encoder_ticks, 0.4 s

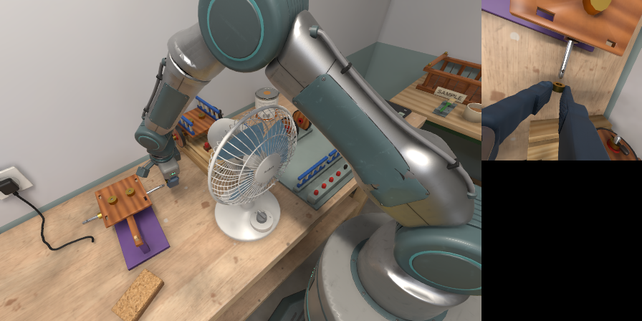R joints -12 45 96 -19 25 134, 673 102 78, 28 -8 -96, 92 -25 30, 17. Torso joints 273. Base. Camera 134 323 658, 49 -52 -70, -75 -66 -4
1911,2560,3136,1832,2335,3570,17,273,0,0,2048

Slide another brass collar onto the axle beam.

1911,2571,3136,1822,2324,3581,13,273,0,0,2048
